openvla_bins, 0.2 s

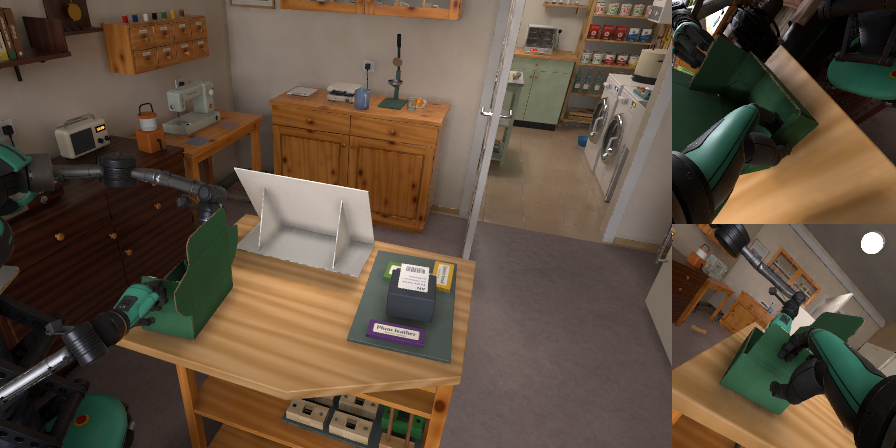R -420 194 1028, 18 37 91, 17 -92 35, 39, tips 15 19 124, 23 72 125, 6 74 125, -10 40 66, -21 39 60. L -369 134 1261, 11 81 57, 35 -57 74, 4, tips 15 -44 123, 24 -65 125, 6 -62 123, -10 -44 55, -22 -42 51. Base. Camera 791, 3 -87 -49

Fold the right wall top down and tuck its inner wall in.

131 127 141 118 128 130 107 128 128 128 128 128 128 128 128 128 128 128 128 128 128 128 128 128 128 128 128 128 0 128 128 128 128 128 128 128 128 128 128 128 128 128 128 128 128 128 128
